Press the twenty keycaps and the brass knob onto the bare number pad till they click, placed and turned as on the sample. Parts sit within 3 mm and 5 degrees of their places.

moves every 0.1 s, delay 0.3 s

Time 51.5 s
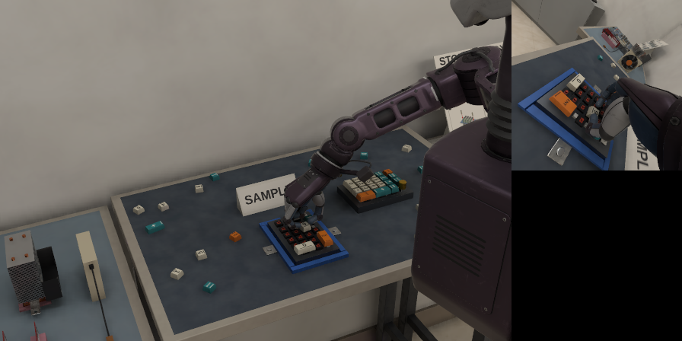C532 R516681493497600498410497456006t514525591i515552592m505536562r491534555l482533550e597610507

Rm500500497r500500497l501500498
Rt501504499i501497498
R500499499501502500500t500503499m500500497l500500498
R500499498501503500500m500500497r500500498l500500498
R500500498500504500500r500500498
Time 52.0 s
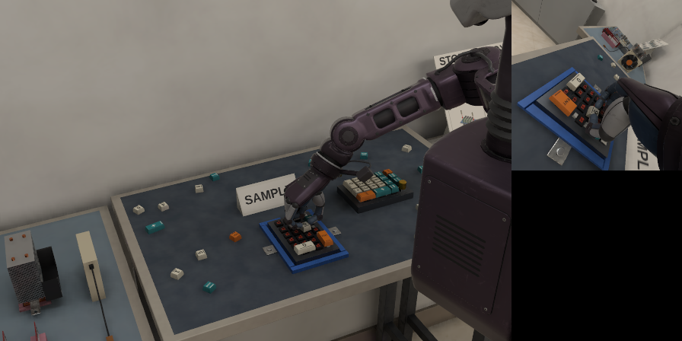C532 R516681493497600498410497456006t515525590i515550592m506536561r491534554l482533549e597611507

R500500498500505500500m500500498l500501498
hold
Rm500501499r500501499
hold
hold
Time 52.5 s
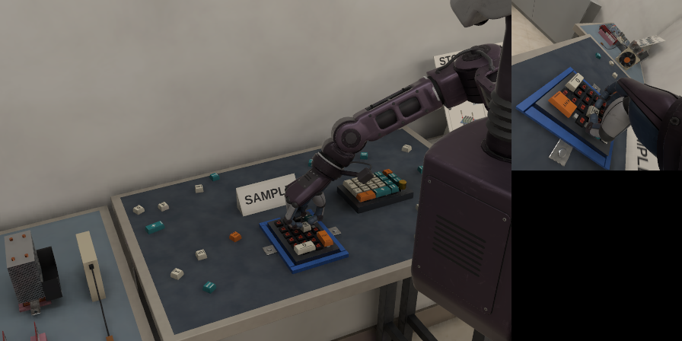C532 R516681493497600499408497461005t514525591i516550591m506536557r491533551l482534546e597609507

R500499499t500502499i500498499
Rt499500500i500499500m500499500
Rt500498500i500502500
R500498499t500496501i500504500
R500493499t500497500i499505500m500500501r500499501l500500501
R500488499500500499500t501500500i499504500m500500504r500500502l500499502
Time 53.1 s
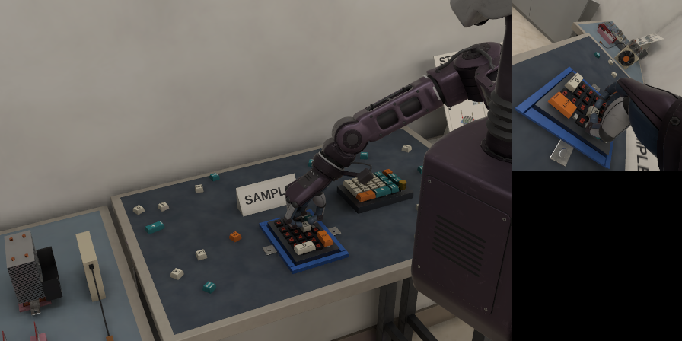C532 R516681493497600499407497462006t514525591i516550592m506537556r492534550l482534545e597609507

R505490502502500493500t500501499m500500505r500500502l500499503e497484501
R511495505505500488500t500501500m500500504r500500502l501499502
R510498506505500488500m500500503r500500502l501499502
R507500503503500491500l500500501
R504500502502500495500r500500502l500500502
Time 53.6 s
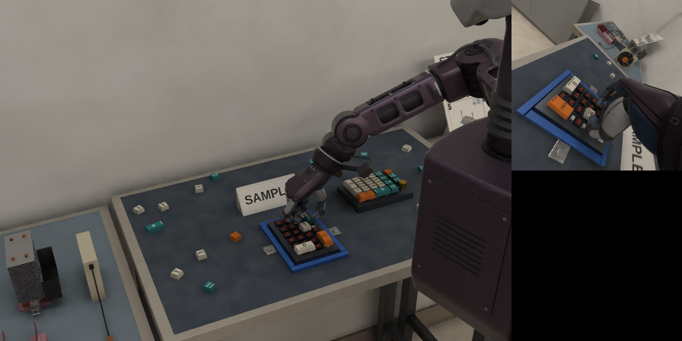C532 R517678494500600500407500462010t515523591i515555592m506536559r492534552l482533547e597606507

hold
hold
hold
R491499492496495509500
R484500488492491516500
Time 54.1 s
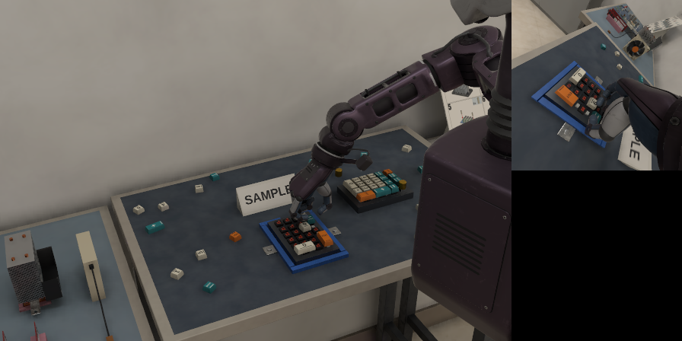C532 R520678496513599505408514463010t514523591i515556592m506536562r492534555l482533550e594601507

R488506491494493514500
R495511497
R498509498
hold
hold
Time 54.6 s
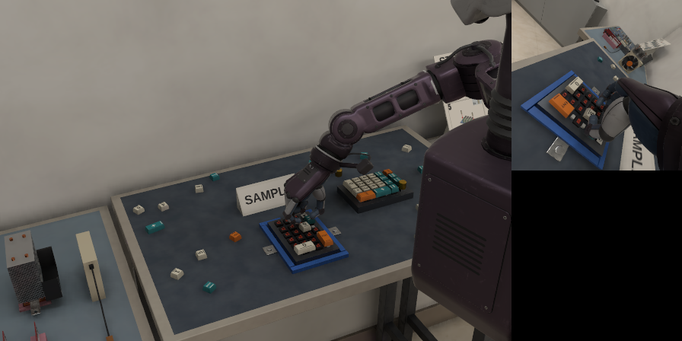C532 R516678493498600499411498455010t514523591i515556592m506536562r492534555l482533550e597609507

hold
hold
R500500500t500505500i500495500
R501501500
Rt500502500i500495500
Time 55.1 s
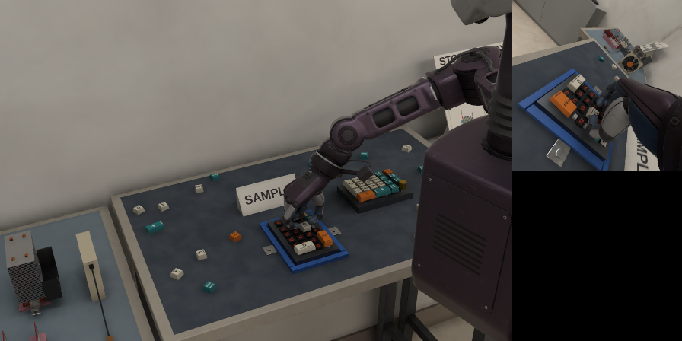C532 R515681493497600498411496455010t514523591i515556592m506536562r492534555l482533550e597610507

Rt500498500i500495500
R499500499i500495500
Rt500501499i500499499
Rt501503498i501498498m500500498r500500498l501500498
Rm500500497
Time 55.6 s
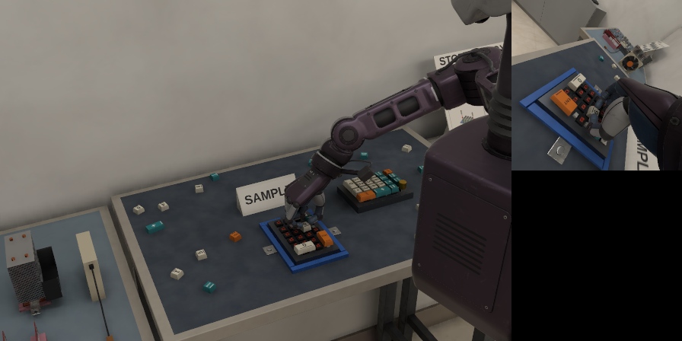C532 R516681493497600498411496455006t514525591i515549592m506536562r492534555l482533550e597611507

R500500499500502500500t501504499i501496499r500500497l501500498
R500500498500505500500t500503499i500496498m500500497l500500498
R500499498500506500500m500500497r500500498l500500498
R500500498500506500500r500500498l500500498e499492501
R499500499
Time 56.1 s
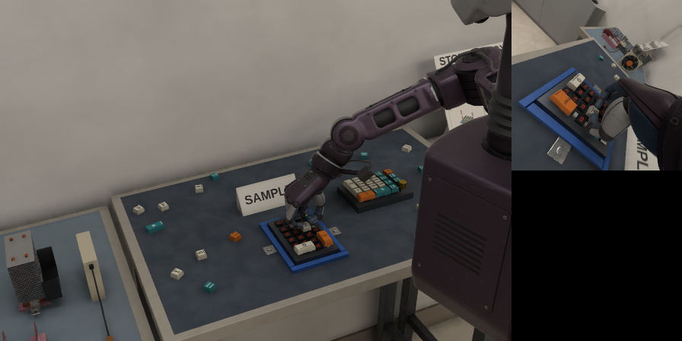C532 R516681493497600498410496456005t515525590i516549592m506536559r492534553l483533548e597611507

Rm500501499r500501499l500501499
hold
hold
hold
R500499499i500497499r500501499
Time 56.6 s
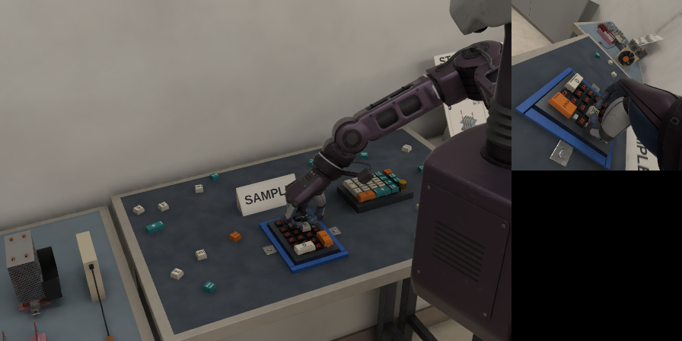C532 R516681493497600499407496462005t514525591i515550592m506537556r492534550l482534546e597608507

Rt500501500i500499500r500500499
Rt500499500i500501500r500499500
R500498499t500496501i500503500r500499501
R500493499t500496500i500504500
R500488499501500499500t500499500i499505500m500500503r500500502l500500501
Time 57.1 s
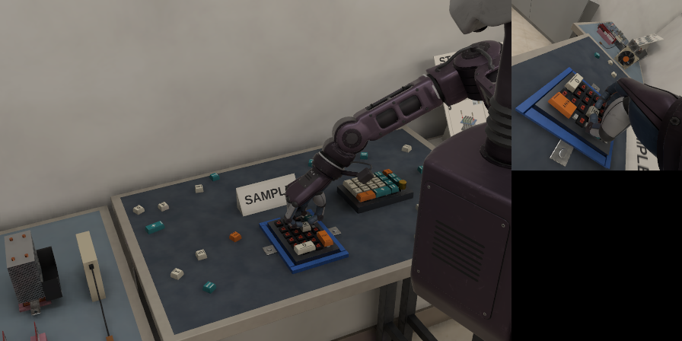C532 R516681493497600498408496462006t514525591i515550592m506537556r492535550l482534545e597608507

R505490502503500493500m500499504r500500503l500500502
R510496505505500488500m500500504r500500503l500500502
R511499505505500488500m500500503r500500503
R508499503504501491500l500500501
R504499501m500500502l500500501
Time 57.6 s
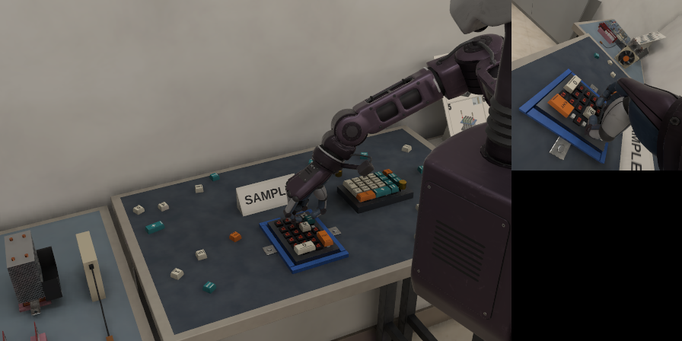C532 R517678494502600501407503462011t514523591i514555592m506537559r492534553l482534547e597605507

R501500500501500498500r500500501l501499502
hold
Rl500500501
Rl500500501
R499501498e498498501
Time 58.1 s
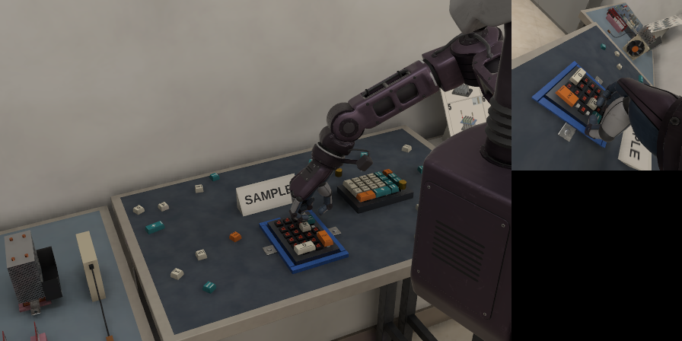C532 R521678496513599505408514463011t514523591i514556592m506537562r492534555l482533549e594601507

R499506498e496500500
R499511498500500501500
R500516498
R500512499
R501511499
R502503500i499503504
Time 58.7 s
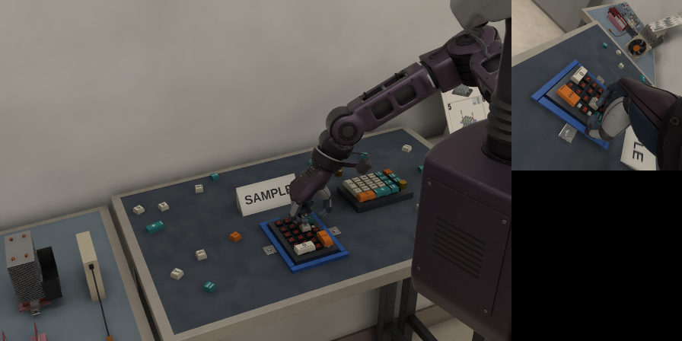C532 R520680496513599505408514463010t514523591i515555591m506537562r492534555l482533550e593601507

R503493500i499505505
R502488499i499505506
R500491499500500499500i499503503
R500496498i500499499
hold
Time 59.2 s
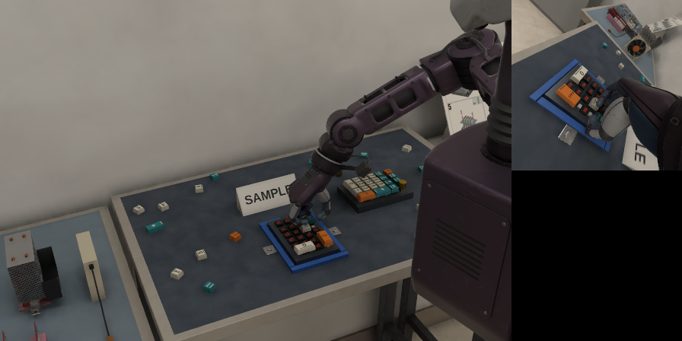C532 R520680496512599505408513463010t514523591i515555591m506537562r492534555l482533550e593602507

R500499499
R499498499t499495500i499505499
R497491498500499500500t499494500
R493485494500498501500
R483484486500494502500i500502500
R471488476499490502500
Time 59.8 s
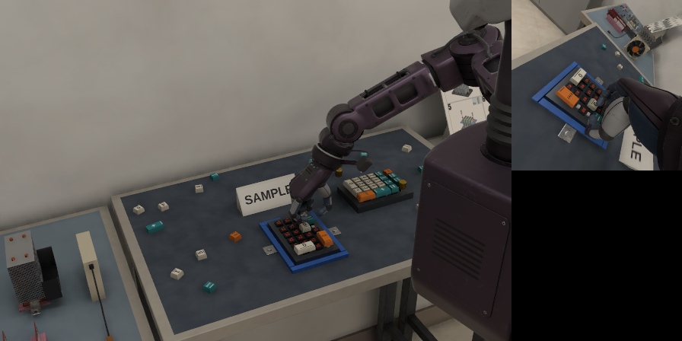C532 R520678496513599505408514463013t514522591i514557592m506537563r492534555l482533550e594601507

R458493467498485503500e460505495
R451497462498483504500
R448499460497482505500
R448500459497481505500
R447501459496481505500e449523479
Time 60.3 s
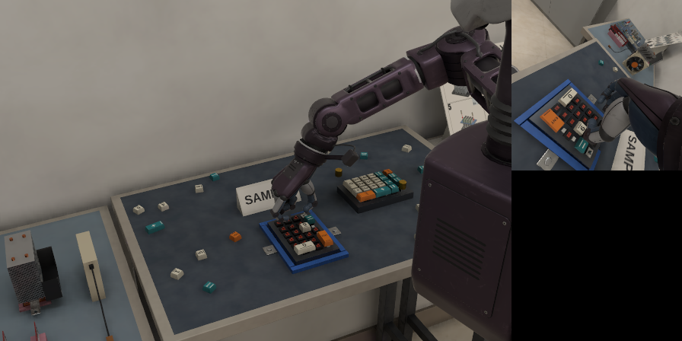C532 R509672488509599505414510451020t513517591i514562592m506537563r492534555l482533550e585600506

R448502460496482504500e448521473
R452509463497484504500
R460519469498486503500
R474526479498491502500
R486527489499495502500
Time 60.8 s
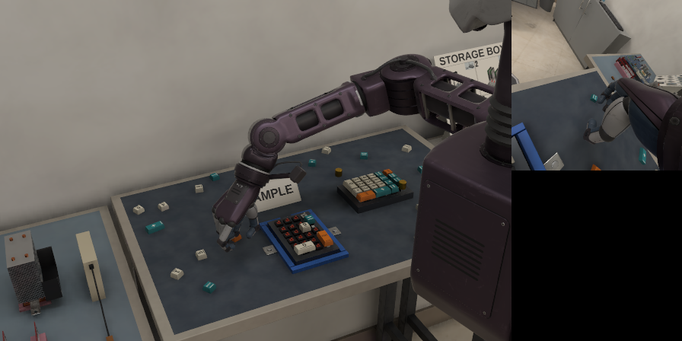C532 R483672468501600500433501425020t513517591i514562592m506537563r492534555l482533550e559610496

R494522495
R498514498
hold
R501502499
hold
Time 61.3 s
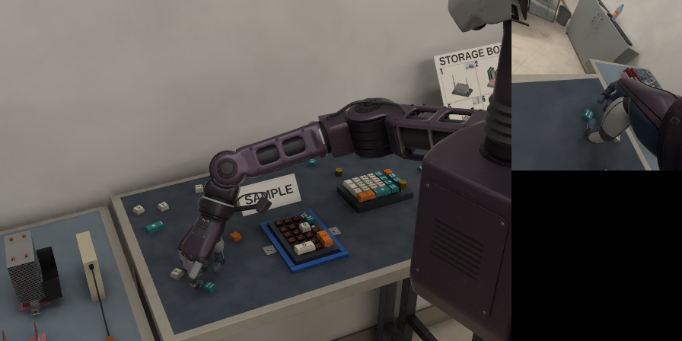C532 R470683458498600497446496416020t513517591i514562592m506537563r492534555l482533550e545623484

hold
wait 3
R500500500
hold
hold
R501499499
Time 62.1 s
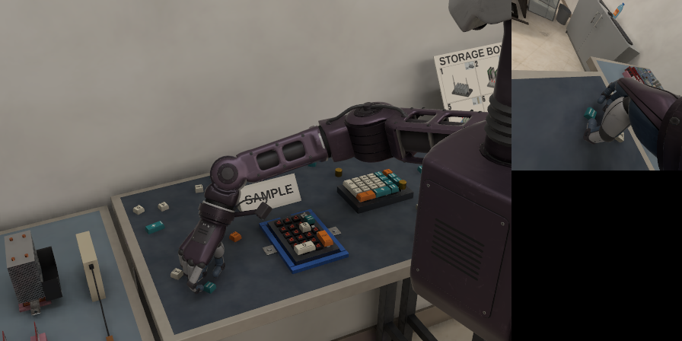C532 R471685458498600497445496416020t513517591i514562592m506537563r492534555l482533550e545624483

hold
hold
R500506499t501511500i501489500
R500511498500500499500t500503499i500497499m500500499r500500499l500500499e499514494
R500509498t501503500i501497500m499500500r499500500l500499500
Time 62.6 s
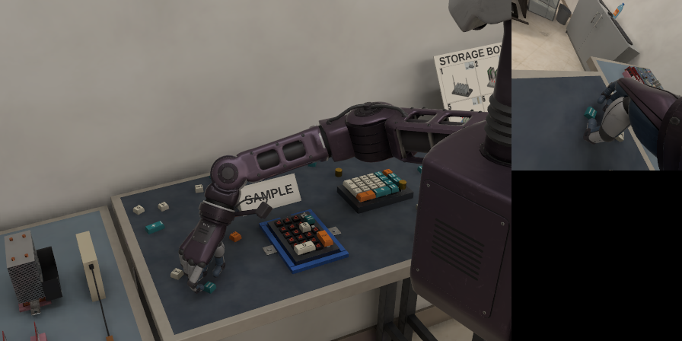C532 R471685458498600497445496416020t513517591i514562592m506537563r492534555l482533550e546624483

Rt500501500i500499500l500499500
R500500499t500499499i500496499m500500499r500500499l500500499
Rt500503500i500495500m501500500r501500500l500501500
Rt500503500
Rm500500501r500500501l500500501
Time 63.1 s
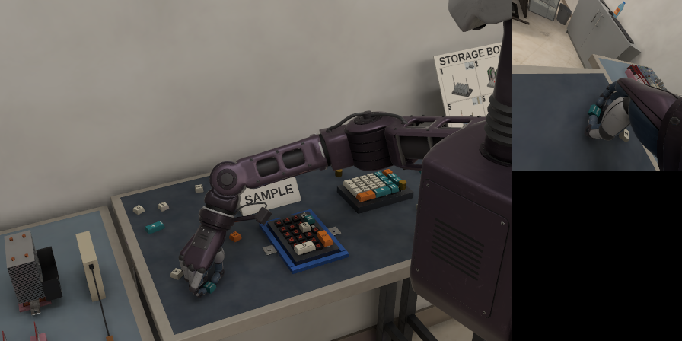C532 R471688458499600497445497416011t514523591i515556592m505537562r491534555l482532550e545628482

Rt500503500
Rt500500499i500498499m499500500r499500500
R500499499t501500499i501497499m500500498r500500498l501500498
R500497499t501501499i501496499m500500497
R500494499t500502499r500500497e502502501
R501491500t500503499m500500497l500500498e505501503
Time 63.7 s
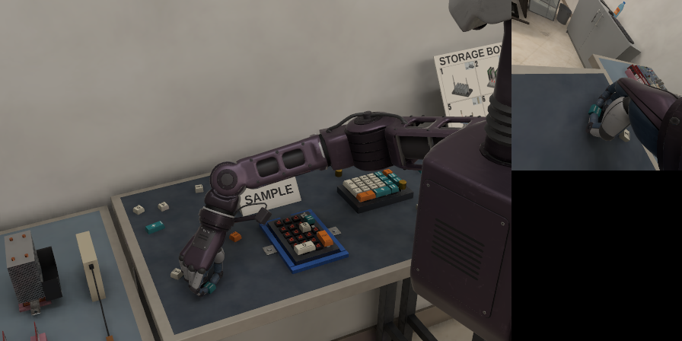C532 R471688458499600497445497416006t514525591i515552592m505537562r492534556l482533550e545628482

R506491504500502500500i500497499r500500498l500500498e509498509
R511491511500505500500m500500498r500501498e517494516
R522494523500509500500l500501499
R532495534500513500500
R540492543500516500500
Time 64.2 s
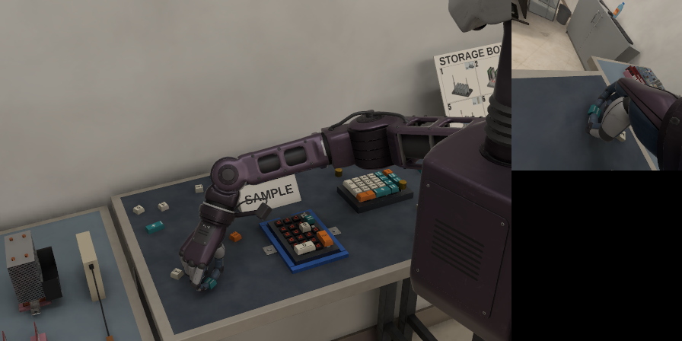C532 R471685458499600497445497417006t515525591i515551592m505537558r492533552l482533547e547628483

R544488546500518500500
R545485547500518500500e556485527
R544484546500518500500e555483521
R543488546500518499500e552486515
R541495543499517499500e547490510
